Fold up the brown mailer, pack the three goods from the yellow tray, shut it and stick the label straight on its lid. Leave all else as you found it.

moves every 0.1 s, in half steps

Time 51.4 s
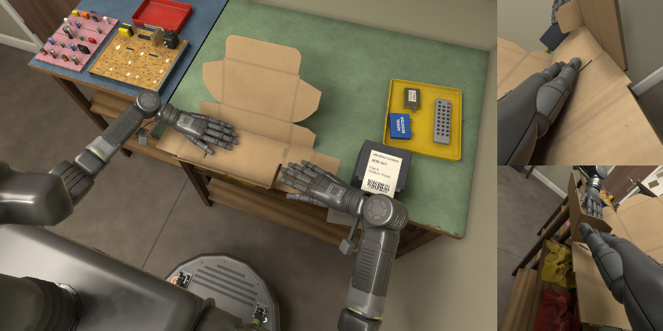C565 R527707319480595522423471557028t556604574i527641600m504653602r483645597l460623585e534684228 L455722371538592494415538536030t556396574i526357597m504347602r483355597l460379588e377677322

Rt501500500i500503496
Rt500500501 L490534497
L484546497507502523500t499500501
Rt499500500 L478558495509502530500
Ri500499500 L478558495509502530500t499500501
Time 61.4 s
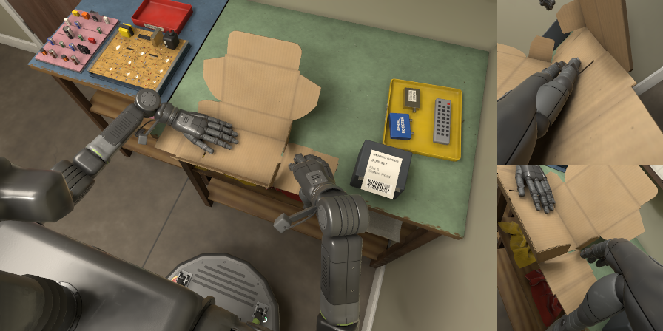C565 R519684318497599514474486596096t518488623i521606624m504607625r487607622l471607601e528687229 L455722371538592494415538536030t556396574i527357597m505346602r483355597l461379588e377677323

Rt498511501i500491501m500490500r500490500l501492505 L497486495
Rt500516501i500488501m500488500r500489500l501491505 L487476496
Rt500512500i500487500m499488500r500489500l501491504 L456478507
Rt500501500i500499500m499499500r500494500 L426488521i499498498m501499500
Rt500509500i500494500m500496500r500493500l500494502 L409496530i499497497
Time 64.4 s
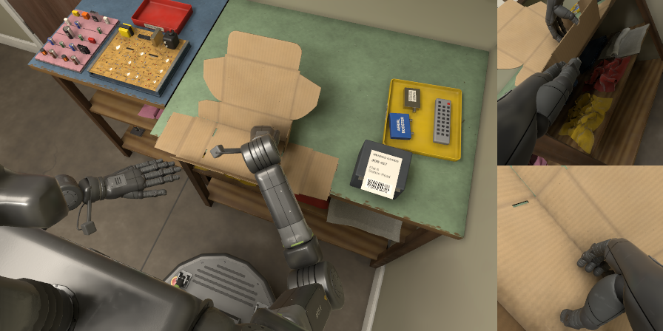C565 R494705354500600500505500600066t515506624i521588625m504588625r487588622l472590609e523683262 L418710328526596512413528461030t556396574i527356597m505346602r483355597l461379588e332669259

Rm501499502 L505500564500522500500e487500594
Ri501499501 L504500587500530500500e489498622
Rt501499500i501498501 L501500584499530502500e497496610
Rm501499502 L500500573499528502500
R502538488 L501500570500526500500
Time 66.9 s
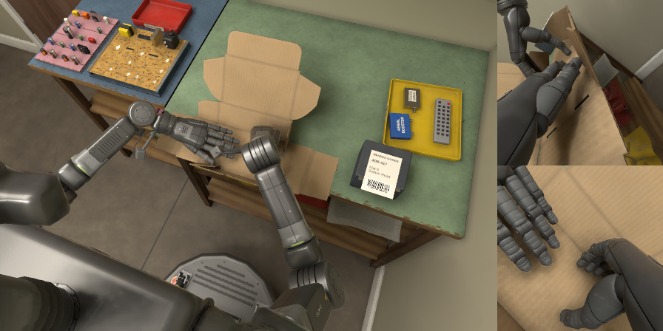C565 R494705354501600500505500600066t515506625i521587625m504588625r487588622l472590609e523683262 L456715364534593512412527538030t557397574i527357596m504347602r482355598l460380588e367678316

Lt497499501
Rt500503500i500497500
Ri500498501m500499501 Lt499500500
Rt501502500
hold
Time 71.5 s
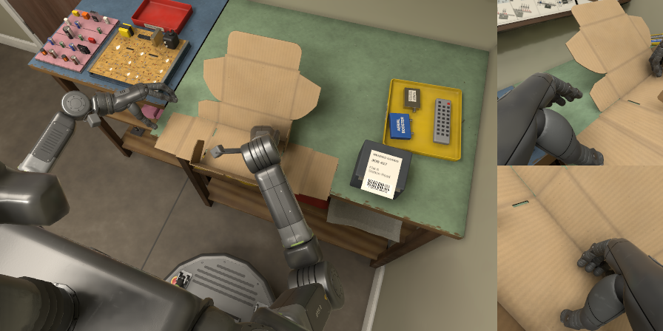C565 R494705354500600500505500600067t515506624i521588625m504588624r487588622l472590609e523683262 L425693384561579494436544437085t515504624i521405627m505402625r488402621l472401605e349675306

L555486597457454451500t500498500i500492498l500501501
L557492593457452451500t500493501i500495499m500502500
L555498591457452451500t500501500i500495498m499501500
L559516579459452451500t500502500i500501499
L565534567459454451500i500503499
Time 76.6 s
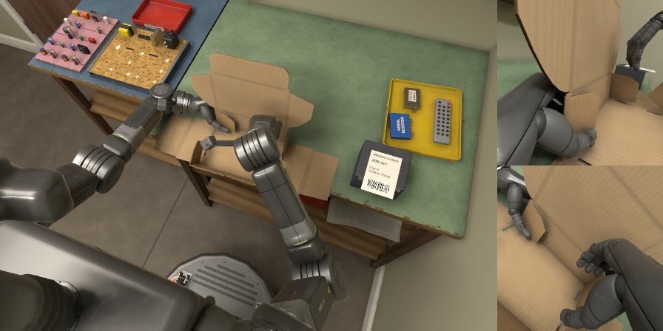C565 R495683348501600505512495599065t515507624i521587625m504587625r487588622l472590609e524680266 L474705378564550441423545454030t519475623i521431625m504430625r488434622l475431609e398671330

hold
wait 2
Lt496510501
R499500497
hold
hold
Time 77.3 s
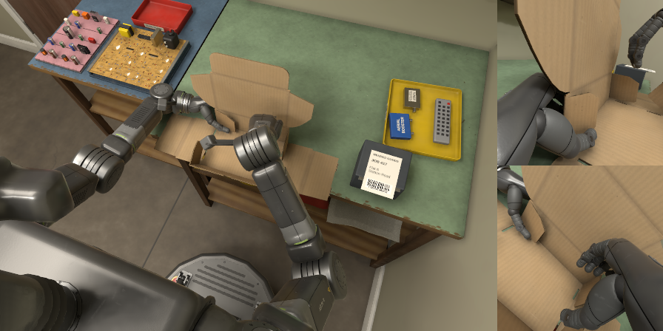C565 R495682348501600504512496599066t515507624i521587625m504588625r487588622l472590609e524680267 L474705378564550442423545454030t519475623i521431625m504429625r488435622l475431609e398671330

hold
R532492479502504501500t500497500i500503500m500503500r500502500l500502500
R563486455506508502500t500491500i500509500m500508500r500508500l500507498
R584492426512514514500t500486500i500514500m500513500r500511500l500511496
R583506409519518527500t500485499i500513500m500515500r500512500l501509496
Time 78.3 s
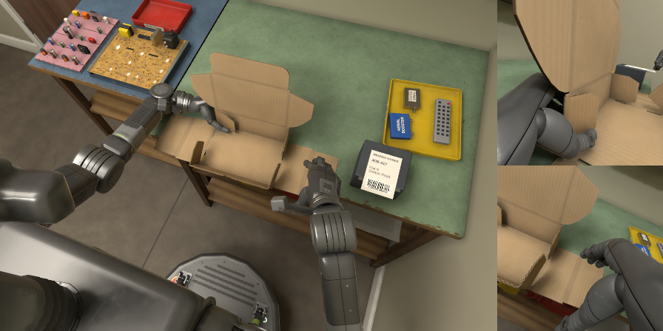C565 R521686318471592528536483592096t515488623i522606624m504606626r487606622l472604602e531683213 L474704378564550442423545454030t519475623i521431625m504429625r488435622l475431609e398671330

R565562414520520538500
R558586430521522538500
R549604452520522536500
R536620478513516525500
R525620500507508513500e489504501
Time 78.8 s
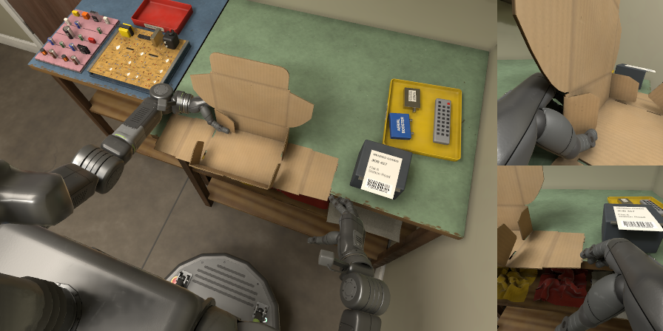C565 R534706303453575547555482582096t515488623i522606624m504606626r487606622l472604602e520676186 L474704378564550442423545454031t519476623i521431625m504429625r487434622l474431609e398671330

R510582507e496510511
R503536505
R499506502500502500500
hold
hold
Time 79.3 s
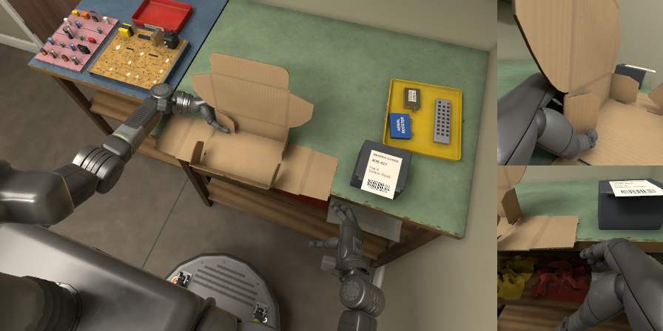C565 R535716304453573549556482581096t515488623i522606624m504606626r487606622l472604602e520677188 L474704378564550442423545454031t520476623i521431625m504429625r487434622l475431609e398671330

R479494514500498500500
R461488523
R461472523501498498500
R477456514501500496500
R489442513504500495500
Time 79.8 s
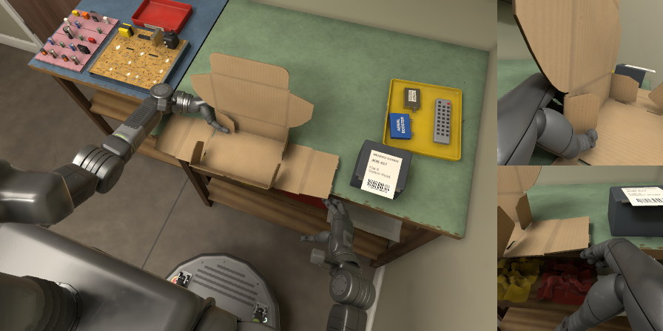C565 R530713307453573549555482581096t515488623i521606624m504606626r487606622l472604602e516680190 L474704378564550442423545454031t520476623i521431625m504429625r487434622l475431609e398671330

R490440520507500492500
R481438526506500487500i500501500
R466436527506502481500
R449438530505508472500
R433444533503512465500e398538543
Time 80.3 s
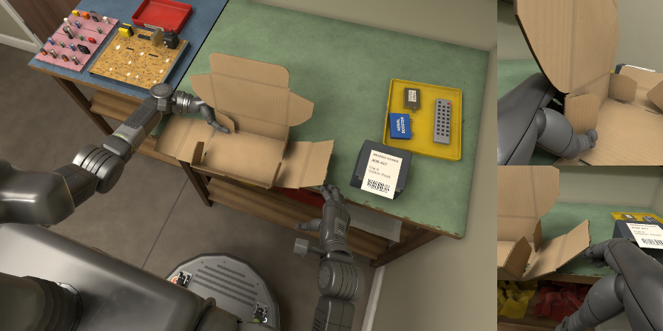C565 R524698312464576553554471579096t515488623i521605624m504606626r487606622l472604602e508684194 L474704378564550442423545454031t520476623i521431625m504429625r487434622l475431609e398671330

R418454541502516461500e394534550
R410464547498518460500i501501500e400526552
R403476553493520462500e402522564
R412484558489520467500e418518575
R444492566490514478500e472522583
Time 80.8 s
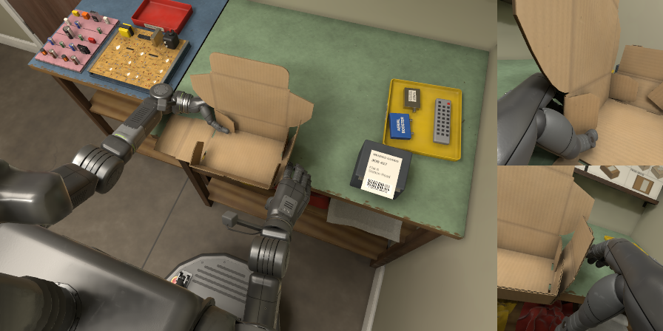C565 R505690323496584554554457572096t515488623i521606624m504606626r487606622l472604602e484691208 L474704378564550442423545454031t520476623i521431625m504429625r487434622l474431609e398671330

R481496574493506487500i501500500e531524587
R509500578495502494500e572522592
R514500576495500494500e579514588
R495498561493500487500e561506578
R474496544490496480500e545500564
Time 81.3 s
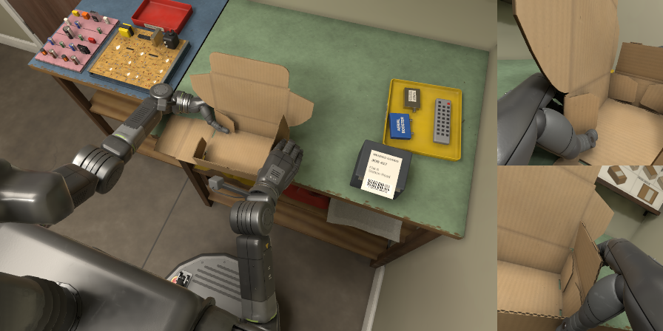C565 R504689339504586550554456572096t514487623i521605625m504606626r487606622l472604602e495695228 L474704378564550442423545454031t520476623i521431625m504429625r487434622l475431609e398671330

R462500528484484478500e562494557
R465504518477468480500t502503501e596488555
R482512509469450484500t503504502i504501500e619478548
R497516501464438489500t504504502e625468537
R512514487466430494500i504500500e630456520
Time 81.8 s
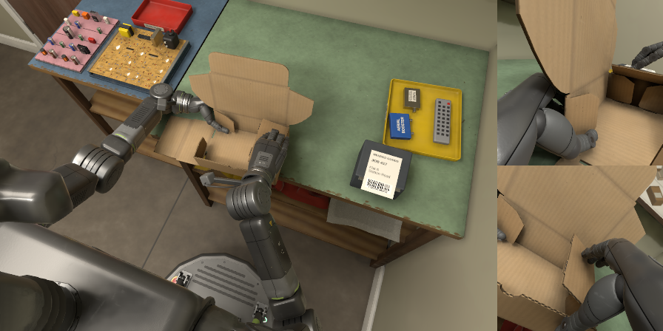C565 R498691343508593535525464590096t516486623i521608624m504606626r487606622l472604602e516691240 L474705378564550441423545454031t520477623i521431625m504429625r487434622l475431609e398671330

R522508476469426499500t501504501
R530502472471418499500m501499500
R531498474471420499500t499499500i500501500
R522498482479444500500t498498500m502495501
R509502490489474501500i499501500
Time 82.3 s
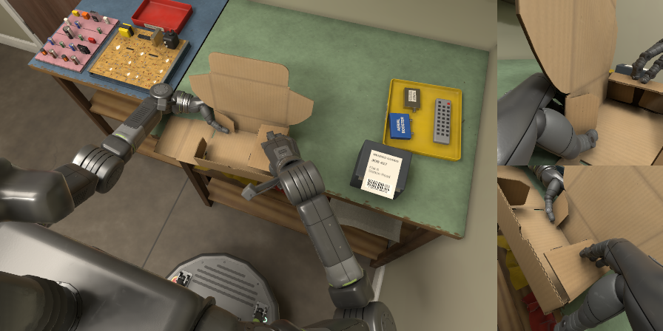C565 R503691338497599516472484595096t517489623i523606624m503612624r487606622l472604602e544676243 L474705378564550441423545454032t520477623i521431625m504429625r487434622l475431609e398671330

Rt499499500m502491502
Ri498499500m502490502
Rm502490502
R500506500494490500500t500507501i499495501m501489501r500495500l500496502
R506506506490472497500t500513501i500491500m500485501r500489500l500492504
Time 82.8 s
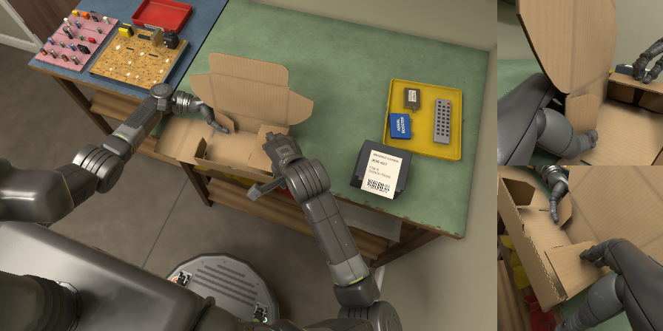C565 R504691338496599514466485593096t515489623i521603625m504609624r487605622l472603603e545675243 L474705378564550442423545454032t520477623i521431625m504429625r487434622l475431609e398671330

R511506512489458496500t500516501i500490500m500485501r500489500l500492504
R515508513487450496500t499513500i500491499m500485501r500489500
R510512520485442493500t499512500i500490500m500486501r500489500l501494503
R505520531483430488500t500513500i500487500m500486501r500488500l501490503
R499528537482422484500t500514500i500487500m500487501r500487500l500486502
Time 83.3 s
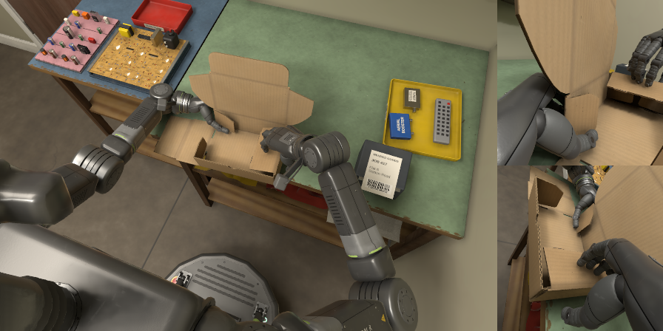C565 R507691342497600506430494571062t515511624i521586625m503591625r487588621l473591608e550667255 L474704378564550442423545454032t520477623i521431625m504429625r487434622l475431609e398671330

R493530536483420482500t500512500i500488500m501488501r500487501l500486501
R489526522498432479500t500509500i500488500m500488500r500500501l500489500
R485528500523452474500t500501500i500499500m500488500r500504500l500495500
R491526482543474471500t500501500i500503500m500502500l500496500
R498514479550486468500t501503499i500497499m500500499r500499500l500496500
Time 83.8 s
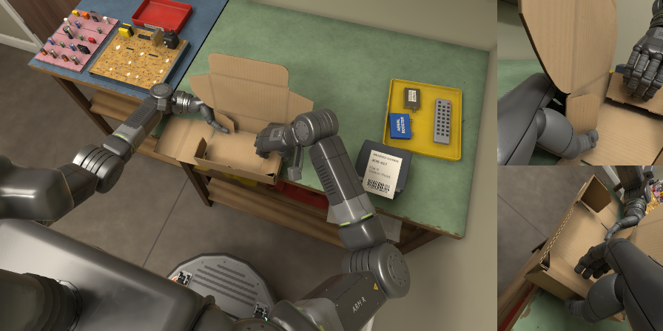C565 R505697347512599510406508533037t515522624i521574625m504575626r487583622l473576609e548664265 L474705378564550441423545454032t521477623i521431625m504429625r488434622l475432609e398671330

R505500483548492467500t501506498r500499500
R506492487541494469500t501505499e511512453
R504492493528496477500t500502500i500494500m500499500r500499500
R503494497514498488500
Rt500501500i500493499m500499500
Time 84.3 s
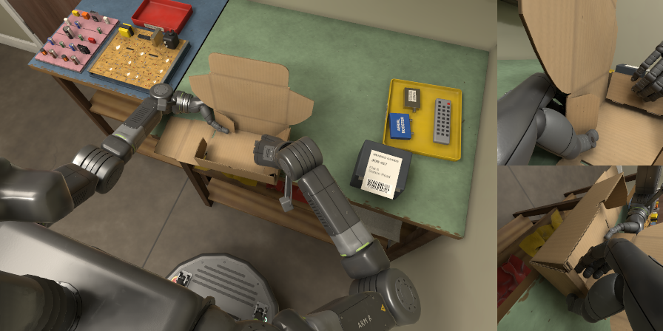C565 R507696345533585541407520532033t516527623i521575626m504576625r487582622l473572609e551667255 L474705378564550442423545454032t521477623i521431625m504429625r487434622l475432609e398671330

Rt500502500i500493499m500498500r500499500l500499500
R501500498500500500500l500498500
Rr500499500
Rt499500501i500497500m500498501
Rt501513500i500501500m500494502r499492500l500491499
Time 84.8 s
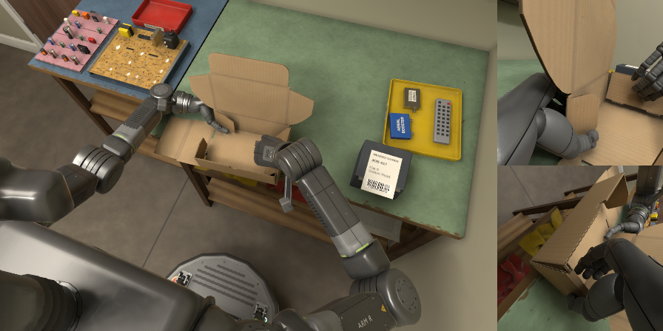C565 R507697345533585542407521532030t515529624i521573625m504574625r487581622l472570609e551667255 L474705378564550442423545454032t521477623i521431625m504429625r488434622l475432609e398672330

Rt503524492m500488496r497493501l500489499
Rt504527490i501494501m500488496r498493501l501489498
Rt504525489m501488496r499493501l502490497
Ri501495501m501489496r501492500l503491497
Rm501489495r501492500l504491496
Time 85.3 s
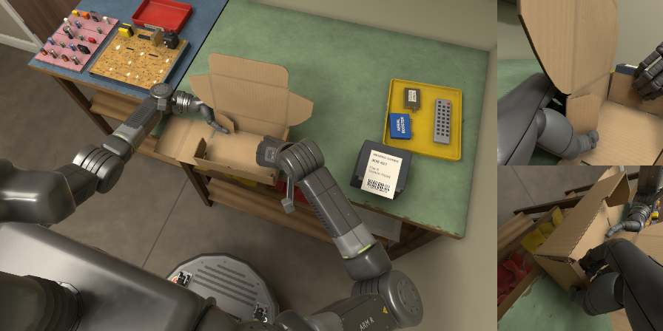C565 R508697344534585542408521532012t518540622i522570627m504565624r485569623l474554606e551666255 L474704378564550441423545454033t521478623i521432625m504429625r487434622l475432609e398671330

Rm500489495r501491499l504492496
Ri500497500r501491499l504492495
Rr501491498l503492495
hold
Ri500497500r502491497l503493495
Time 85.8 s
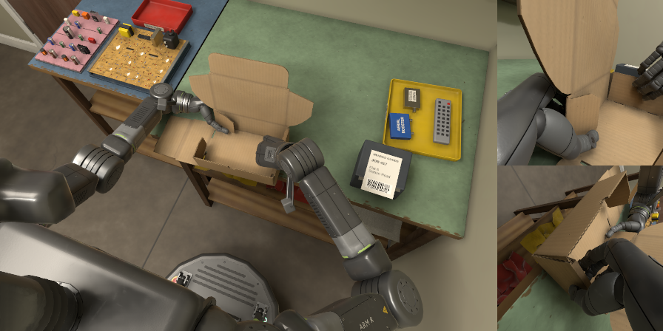C565 R508697344533585542407521532011t518540622i523569627m504564623r486560622l479542600e551666255 L474704378564550441423545454033t521478623i521432625m504429625r487434622l475431609e398671330

Ri500497500l502495495
Ri500496500
Rt498498500i500507500m500505500r500502499l501498497
Ri500507500m500507500r500506499l501499497
Rt498498499i499506499m500506499
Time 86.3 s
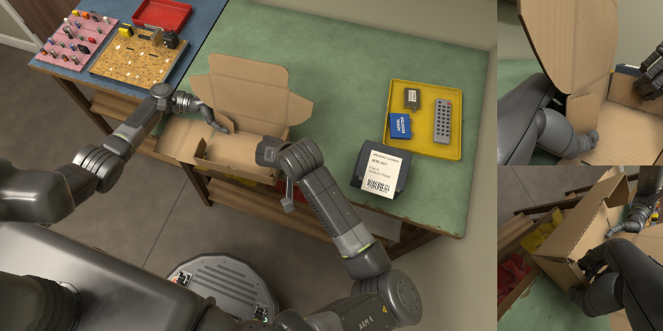C565 R507696345533585542407521531019t518537623i523574628m504567623r487561621l482535593e551666255 L474704378564550441423545454032t521478623i521432625m504429625r487434622l475431609e398671330

Ri500506499m500506499r499506500l500499497
Rt500504498i500504499m500501500r499501501l500499497
Rt501508498i501501501m500498501r500499501l500499497
hold
Rt500504500i501494501m500495500r500498500l500499497
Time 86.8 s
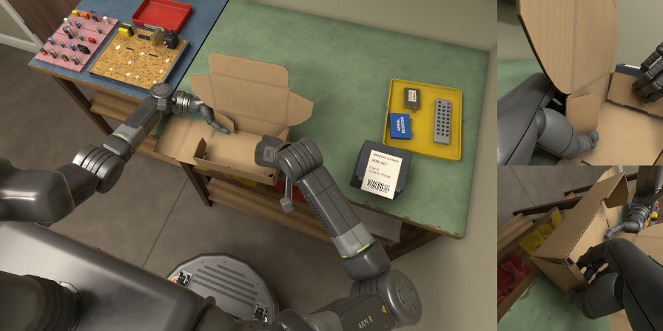C565 R507696345533585542407520532023t518536622i523579628m504570623r487564622l482534588e551666255 L474704378564550441423545454033t521478623i521432625m504429625r487434622l475431609e398671330

Rt501506500i500492501m500493500
Rt501509499i500491500m500492499l500500497
Rt502512497i499490499m500492499l500500497
Rt502513495i500497499m500494497l500500497
Rt501510496i500503499m501498497l500500497
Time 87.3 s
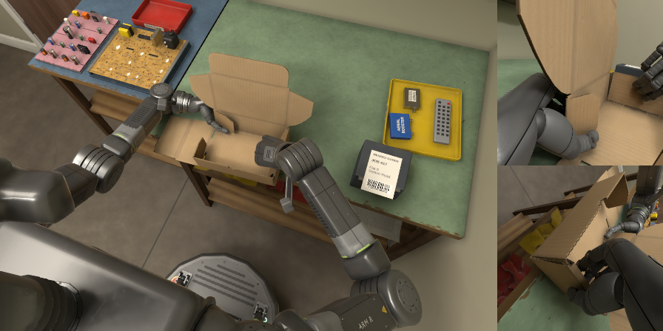C565 R507696345533585542407521532014t518537624i523570628m503563623r487563622l482533583e551666255 L474704378564550441423545454033t521478623i521432625m504429625r487434622l475431609e398671330

hold
Rt500502498i500505500m501506500l500500497
R496502501i500502501m500507502l500500497
R496512501t500503497m499508503
R497520501t500506497i500497500m499502502
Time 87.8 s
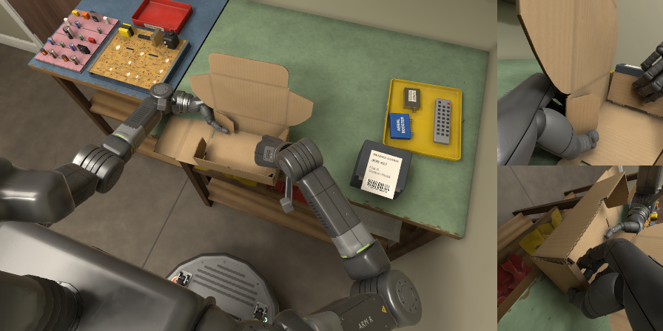C565 R507697345533585542407520532023t518535622i523576628m504571624r487563622l482533579e551667255 L474704378564550441423545454033t521478623i521432625m504429625r487434622l475431609e398671330

R500524500t501509497i499495499m500497500
R500522500t502512497i499496499m500495499
hold
R497508501
hold
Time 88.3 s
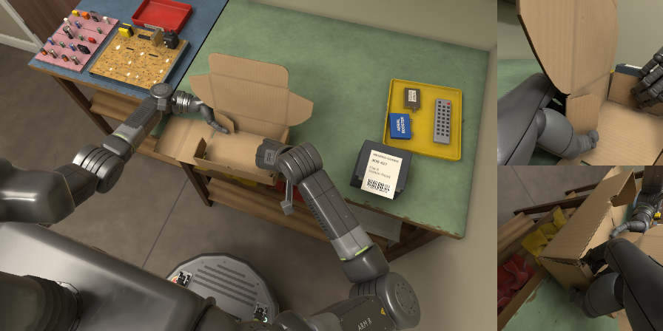C565 R507700345533585542407520532018t518538622i522573627m504568624r487563622l482533579e550668254 L474704378564550441423545454033t521478623i521432625m504429625r487434622l475431609e398671330

hold
Rt499498502i499499499m500494501r501497500
Rt501514497i499491499m501490497r501492499
Rm501489495
Rt502515496m501491496
Rm500495498
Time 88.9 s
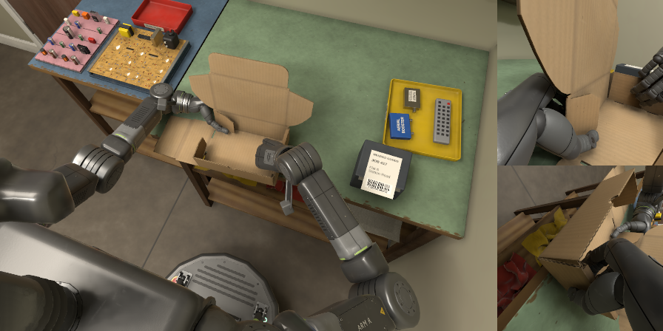C565 R507701345533585542407521532011t518537624i521566627m504561622r487558622l482533579e550668254 L474704378564550441423545454033t521478623i521432625m504429625r487434622l475431609e398671330

Ri500496499m500496499
Rt501514496i500494499m500497499
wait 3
R497494501
R497486501
R497486501
hold
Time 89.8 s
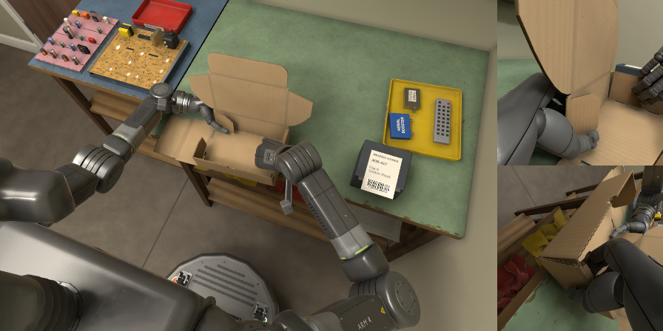C565 R507700344533585541407521531010t518537625i522564627m504561622r487558622l482533579e551667254 L474704378564550441423545454033t521478623i521432625m504429625r487434622l475431609e398671330

Lt493504501i500493500m500495500r500491499l497494500
Lt491505501r501490499l497493500
Lt490506501r501489499l496491500
Rt502522490i499489497m500489494r501491496 Lt488509501r500496500l497491500
Rt502523489i499488496r501489495 Lt486510501l498492500
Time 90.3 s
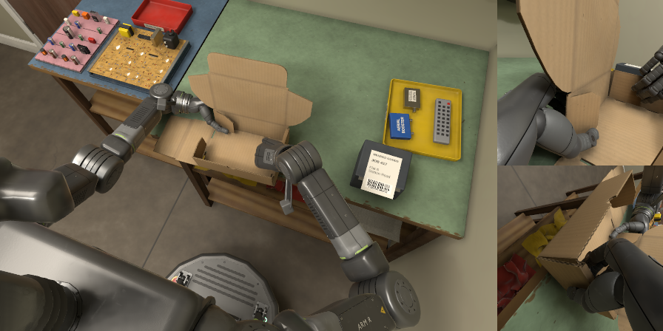C565 R507700344533585541407521531010t519538625i522564627m504560622r487558622l482533579e551667254 L474705378563550441423544454036t522476623i521425625m504425625r488423621l473423609e397671330

Rm501491495r501489495 Lt485511501r499501500
Rt500522490i500494498m501494497r501489495 Lt484512501r500501500l501502500
Rm501495498 Lt482513500l501505500
Ri500495499r502490495 Lt481513500
Lt480514499
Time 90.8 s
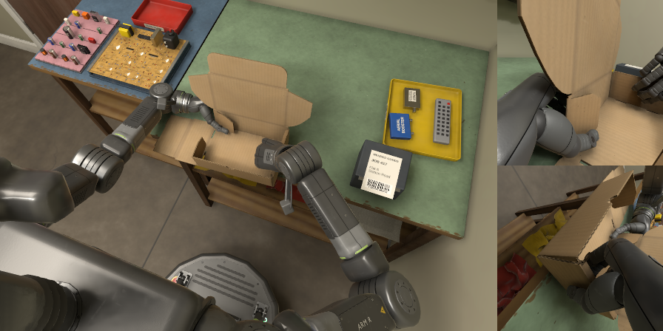C565 R507700344533585541407521531004t519539624i522559625m505556620r487553620l482533579e551667254 L474704378563549441423543454038t521477624i521425625m504425625r488424621l472421609e398671330

Lt479515499
Lt478515498
Lt478516498
Lt477516498
Lt476516497
Lt475517497
Rt497500500i500499500m500499500r500499500 Lt475517497
Rt497497500i500499500m500499500r500499500 Lt474517497
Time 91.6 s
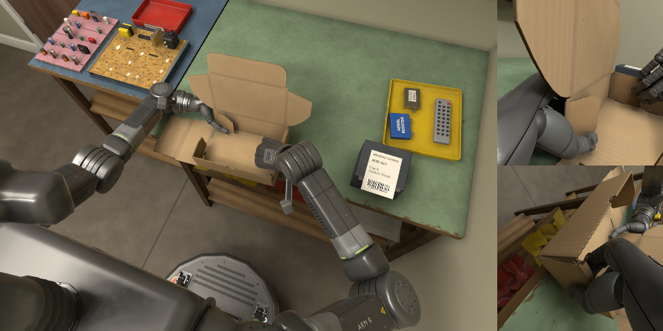C565 R507699345533585542407521531006t519537624i522559626m505557621r487554621l482533579e551667254 L474704378564549440423543454040t518479624i521425625m504425625r488424621l472422609e398671330

Rr500499500 Lt474518497
Rt498500498r500499499 Lt474518496
Rt500503498i500499499m500500499 Lt474518496
Rt501506498r501499498 Lt473519496
Rt503509498
Rt504511498r501498499
Rt505513498r500498500
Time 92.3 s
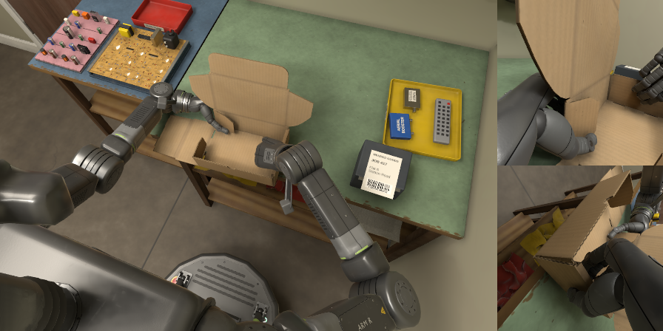C565 R507699345533585542407520532007t518536623i522560625m505557620r488554620l482533579e551667254 L474703378564549440423544453041t516480624i521425625m504425625r488424621l472422609e398671330

Rt505513498i499499500m500499500r500497501
Rt506514496i499498500m500498500r499496501
Lt474519495
Lt475519495
Rt502499499i501499500m500499500r501500498
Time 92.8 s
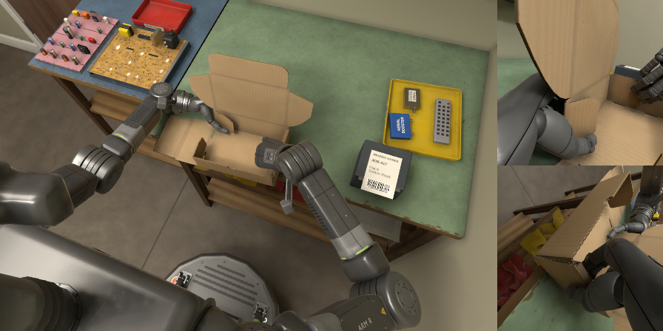C565 R507698345533584542407521532005t520538625i521560626m505557621r486554622l482533579e551667254 L474703378564549440423544453041t516481624i521425625m504425625r488424621l472422609e398671330

R499508502t502497498m500499499r502503499 Lt476518496
R499516502t502494498i502498499r502504499
R499524502t501497498m500498498r501501499 Lt475517496
R501528503t500501499r500498499 Lt475516496
R501522503t500503500i499499499m500499499r499497500
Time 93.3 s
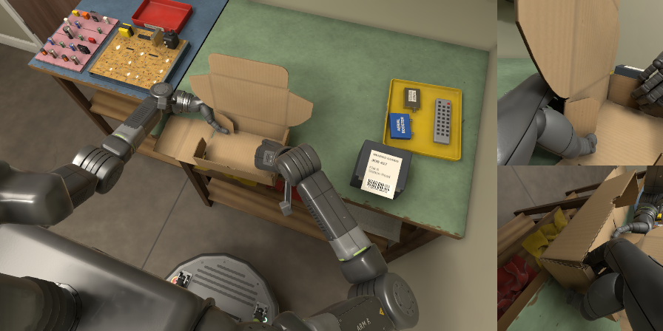C565 R507702345533585542407520532009t522533622i523558625m505555619r488556620l482533578e550668254 L474703378564549440423544453041t516481624i521425625m504425625r488424621l472422609e398671330

R502514501t500504501i497499500m500500501 Lt475515496
Rt500506502i498500501m500502503l501500502 Lt475515496
Rt499505502i498500501m500501502r500499500l502500503 Lt476515496
Rt499507500i500501500l502501503
Rt500511498m500500499l502501504 Lt477515496
